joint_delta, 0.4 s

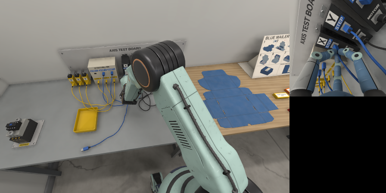R joints -27 47 106 -149 56 -13, 651 234 969, 96 3 -28, -28 1 -96, 4, tips 0 -11 147, 8 5 147, -9 5 147. Torso joints 299. Base. Head -8 54. Camera 43 200 1542, 58 -8 -81, -14 -99 0

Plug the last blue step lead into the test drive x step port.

R500500499500499500507t500518489i477487482m524486482 B500500500
